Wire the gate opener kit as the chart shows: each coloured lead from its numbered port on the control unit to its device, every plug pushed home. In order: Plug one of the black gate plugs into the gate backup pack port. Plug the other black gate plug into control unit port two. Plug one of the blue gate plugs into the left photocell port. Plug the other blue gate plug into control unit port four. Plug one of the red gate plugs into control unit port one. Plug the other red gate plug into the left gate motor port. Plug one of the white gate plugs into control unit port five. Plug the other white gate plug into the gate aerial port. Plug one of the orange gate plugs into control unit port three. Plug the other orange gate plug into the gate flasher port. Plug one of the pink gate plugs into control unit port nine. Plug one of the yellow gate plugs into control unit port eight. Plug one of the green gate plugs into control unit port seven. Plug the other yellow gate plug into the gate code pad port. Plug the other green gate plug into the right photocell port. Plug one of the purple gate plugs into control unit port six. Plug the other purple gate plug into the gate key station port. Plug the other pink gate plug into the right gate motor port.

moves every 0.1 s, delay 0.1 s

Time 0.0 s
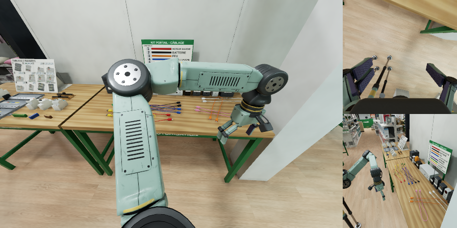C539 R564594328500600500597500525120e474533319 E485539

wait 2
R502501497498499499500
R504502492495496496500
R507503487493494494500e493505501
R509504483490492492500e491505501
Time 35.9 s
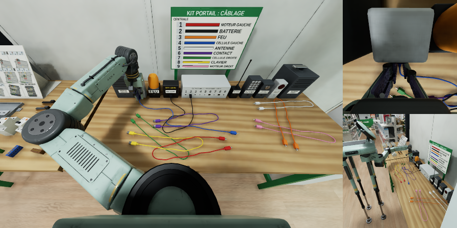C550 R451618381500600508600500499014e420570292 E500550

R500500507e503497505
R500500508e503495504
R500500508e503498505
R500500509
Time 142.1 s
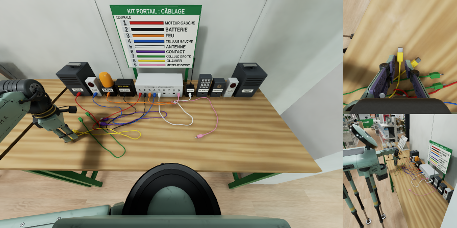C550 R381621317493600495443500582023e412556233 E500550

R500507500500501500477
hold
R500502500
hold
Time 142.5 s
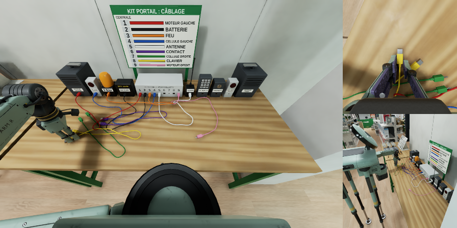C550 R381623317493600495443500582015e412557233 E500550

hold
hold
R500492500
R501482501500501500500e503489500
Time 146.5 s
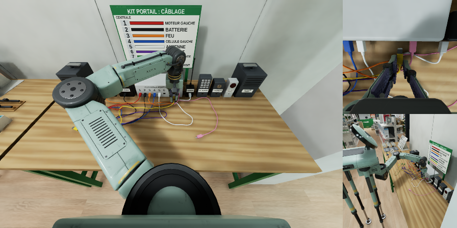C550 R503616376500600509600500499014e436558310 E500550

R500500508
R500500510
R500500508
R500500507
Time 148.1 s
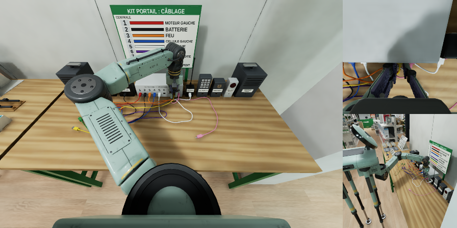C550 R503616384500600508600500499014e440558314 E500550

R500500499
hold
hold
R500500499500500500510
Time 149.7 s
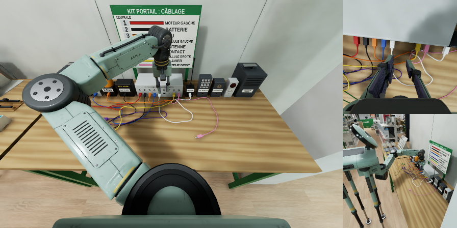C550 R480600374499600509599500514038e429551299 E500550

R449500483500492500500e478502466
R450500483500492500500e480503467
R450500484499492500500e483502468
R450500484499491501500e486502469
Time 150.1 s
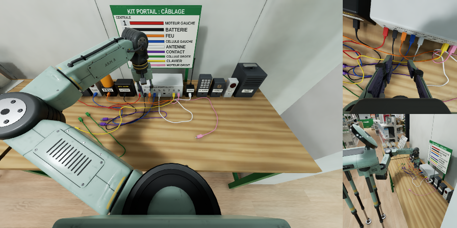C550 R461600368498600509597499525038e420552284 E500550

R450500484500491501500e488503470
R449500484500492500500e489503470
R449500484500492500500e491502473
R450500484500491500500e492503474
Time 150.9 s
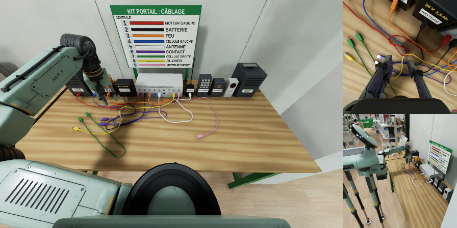C550 R414600353496600507587499550038e412555261 E500550

R449504483500491501500e497504483
R451509484500492501500e497507486
R452516485500492501500e497509487
R456521486500491501500e497511490
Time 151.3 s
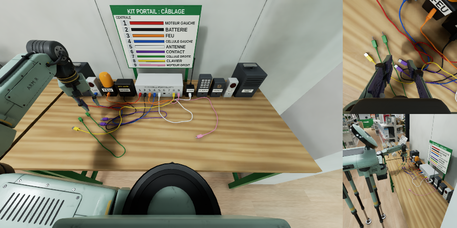C550 R396603348495600507581500559038e411558255 E500550

R461523487500491500500e497512492
R468521490500492500500
R475516492500492501500
R481511494500493501500
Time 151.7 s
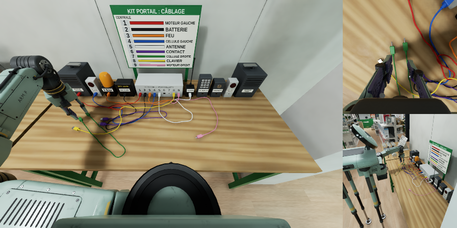C550 R380613342494600506572500570038e409563253 E500550

R488505496500495501500
R494503498
R498501499
hold
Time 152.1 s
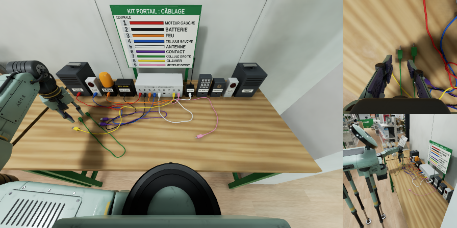C550 R378614342494600506569500572038e409564253 E500550

R500500500
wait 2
R500507501500500500485
R500515502
R500519502
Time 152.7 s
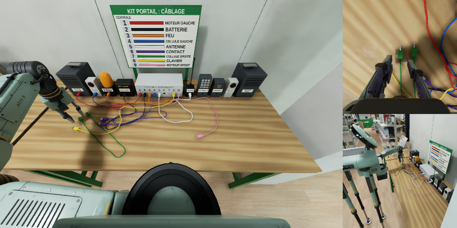C550 R378617342493600506569500572031e409565253 E500550

R500517501e499505500
R500511500
R500506500500499500477
R500504500
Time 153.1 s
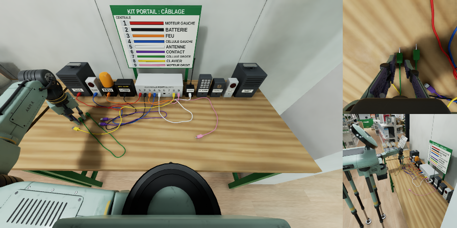C550 R378623342494600506569500572020e409567253 E500550

hold
hold
hold
hold
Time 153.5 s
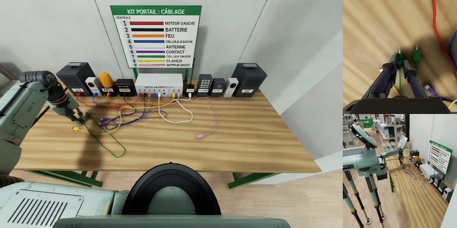C550 R378623342493600506569500573014e409568253 E500550

R500492500
R501482500500501500500
R507471502500503500500
R515465504500505500500e503482503
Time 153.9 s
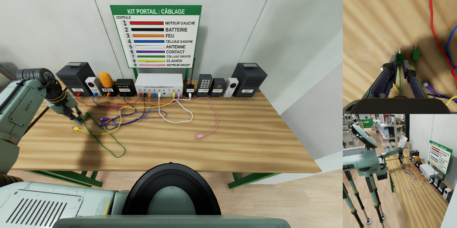C550 R378618342494600506570500572014e409565253 E500550

R527464507500507500500e504480502
R537468509500508500500e504482502
R544476510500509499500e503486504
R548483511500509499500e503489505
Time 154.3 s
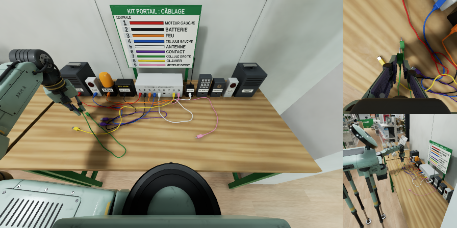C550 R391603345494600507577500564014e411557254 E500550

R550491512499509499500e502495508
R551497512499509499500e502497511
R552500513500510499500e502497512
R551500512500510500500e502498514
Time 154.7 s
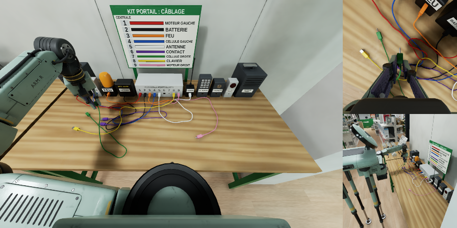C550 R416600351495600507586500551014e412554258 E500550

R550500512500509500500e503497517
R551500512500509499500e504496519
R551500512500509499500e505496522
R551500512500509499500e506497524
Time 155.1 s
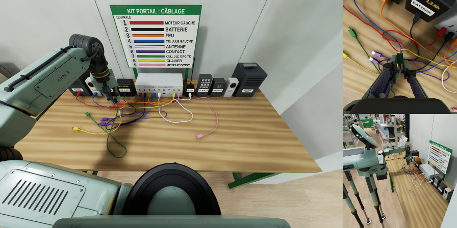C550 R438600356496600508592501539014e414553266 E500550

R550500512500509499500e507498526
R552500513500509499500e509497529
R551500512500509500500e511496530
R551501512500509500500e512497530
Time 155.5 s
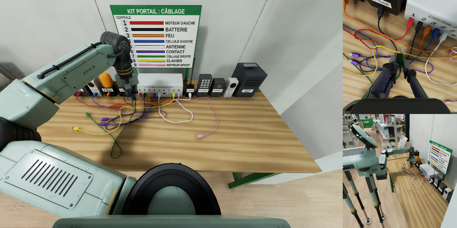C550 R460600361497600508597500526014e418551278 E500550

R552503512500510500500e514499532
R551507512500510499500e515501533
R548515512501509499500e515504531
R545521512501509499500e516507531
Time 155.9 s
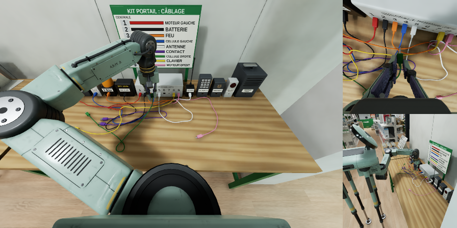C550 R481603366499600508599500512014e424551292 E500550

R539525513500509500500
R530524515500508500500
R519521517500506499500
R508515517501504499500
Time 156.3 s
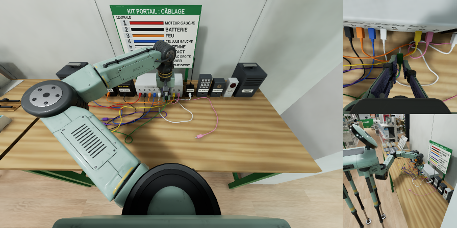C550 R494612371499600508600501501014e431556304 E500550

R502510512
R500505507
R500502503
hold
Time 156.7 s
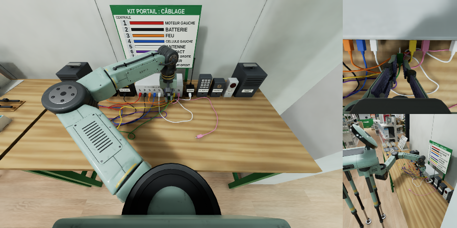C550 R495616376500600509600500499014e432559306 E500550

hold
hold
hold
R499500504
R499500507
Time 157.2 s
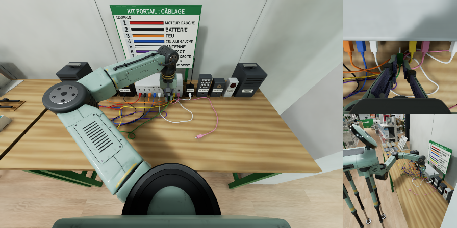C550 R495616377501600509600500499014e432559307 E500550

R500500508
R501500507
R500500507e504496503
R500500507e504496503
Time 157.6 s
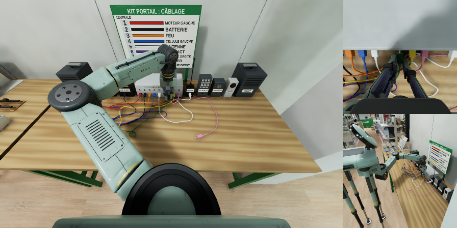C550 R495616380500600508600500499014e434559308 E500550

R500500507
R500500508
R500500509
R500500509
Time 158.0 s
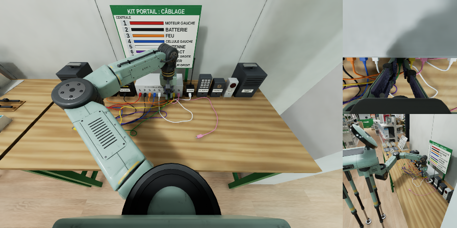C550 R495616383500600507600500499014e435559310 E500550

R500500509
R500501509
hold
hold
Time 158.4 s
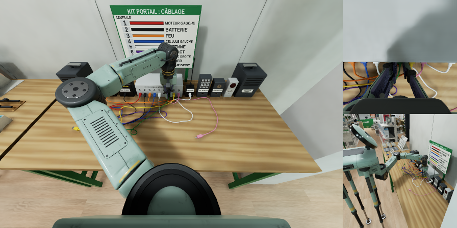C550 R495616384500600507600500499014e436559311 E500550

R500500503
R500500501
R500500500
R500500499
hold
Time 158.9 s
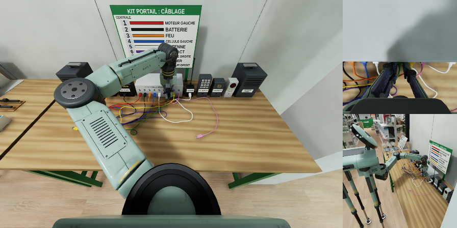C550 R495616383500600508600500499014e436559310 E500550

R500500499
hold
hold
R500500499500500500510
R500500499500500500505
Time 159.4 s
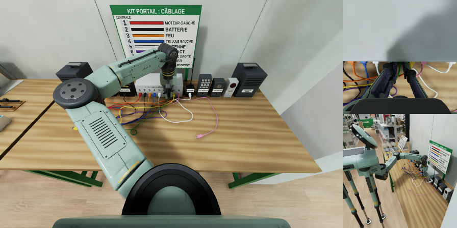C550 R495616383500600509600500499016e435559310 E500550

hold
hold
R500494499
R500484498
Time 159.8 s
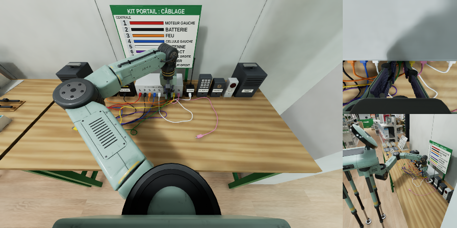C550 R495615383501600509600500499019e435559310 E500550

R496473495500498500500
R490464492500495500500e497480489
R479467487500492501519e492479482
R467478482500489500500e483487474
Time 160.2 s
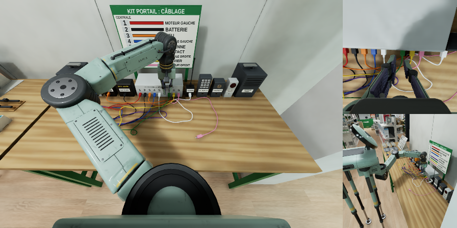C550 R489601379499600509600500508021e433551305 E500550

R458491479499487500500e477496468
R453498478499487500500e477498465
R454500478499487500500e479499465
R456500479500487500500e481499465
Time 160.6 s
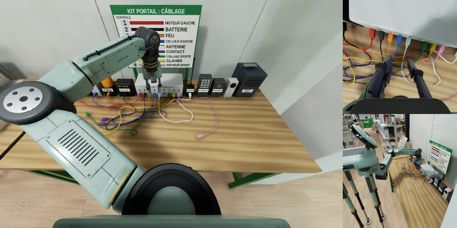C550 R469600369498600509596500527038e424550290 E500550

R454500478500487500500e482500463
R454500478499487500500e485501465
R454500478499487500500e487502466
R454500478500487500500e489501466
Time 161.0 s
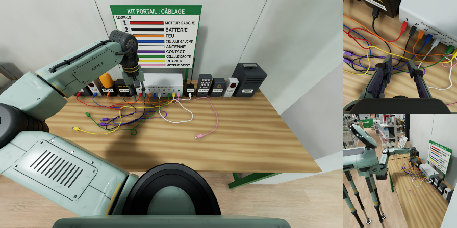C550 R452600361497600508590500543038e416551275 E500550

R454500478500487501500e491501467
R454500478499486501500e493501469
R453500478499486500500e495500470
R455500479500487500500
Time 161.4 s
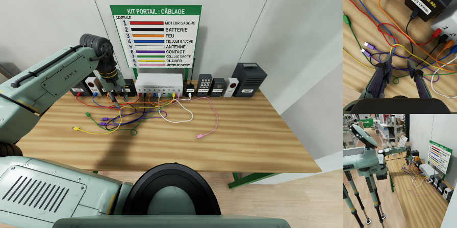C550 R432600352495600507580500561038e413551261 E500550

R455500479500487500500
R454500479500487500500e498501476
R454502479499487501500
R454504478499487501500
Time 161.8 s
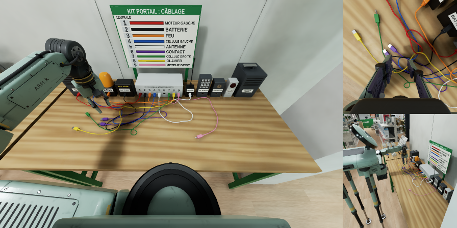C550 R410600342494600505565500576038e412552250 E500550

R456510479500487500500
R457516480500487500500e499507483
R461520481500487501500e499507486
R463523482500486501500e498510489
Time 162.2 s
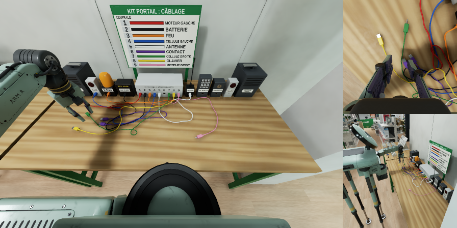C550 R392607333493600504548500588038e411556242 E500550

R469521485500487501500e498510491
R475516488500488501500e499506494
R483510492500490501500
R490506495500493500500
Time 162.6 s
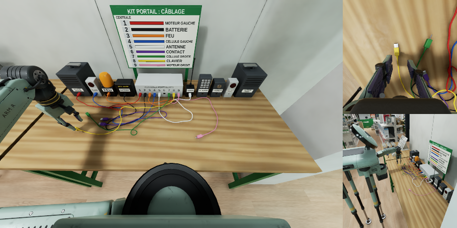C550 R382614328492600503533500594038e410559240 E500550

R494503497500495500500
R497501499
hold
hold
